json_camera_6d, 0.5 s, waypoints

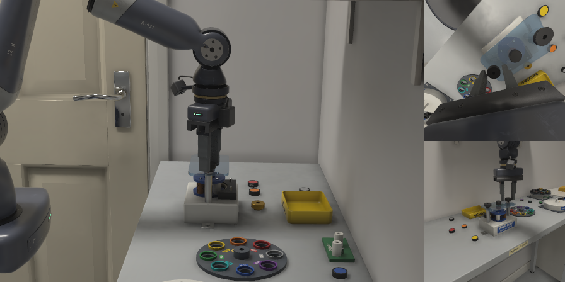R -5 41 1238, -2 97 26, 40 -23 89, 36. Camera 1340, 1 -97 -26
{"arm": {"position": [-0.005, 0.041, 1.238], "rotation": [-0.916, -0.120, 0.384, 0.402, -0.230, 0.886], "gripper": 0.036}}

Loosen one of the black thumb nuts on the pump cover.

{"arm": {"position": [-0.005, 0.041, 1.238], "rotation": [-0.045, -0.257, 0.965, 0.999, 0.004, 0.047], "gripper": 0.033}}
